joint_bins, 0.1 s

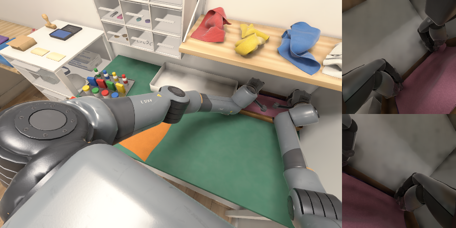R joints 38 11 -15 45 -25 -21 52, 809 -226 38, 48 -3 -88, 88 -7 48, 0, tips 15 48 120, 24 54 124, 6 56 124, -13 53 121. L joints 61 5 -82 32 -11 -28 103, 779 -59 36, 46 -8 -89, -88 13 -46, 0, tips 16 -45 121, 24 -56 125, 6 -56 124, -13 -54 121. Torso joints 588. Base. Camera 111 37 610, 48 29 -83, 52 -85 0

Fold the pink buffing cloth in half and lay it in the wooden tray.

128 128 128 128 128 128 128 16 128 127 128 128 128 128 128 128 128 128 128 128 128 128 128 128 128 128 128 16 128 130 128 128 128 128 128 128 128 128 128 128 128 128 128 128
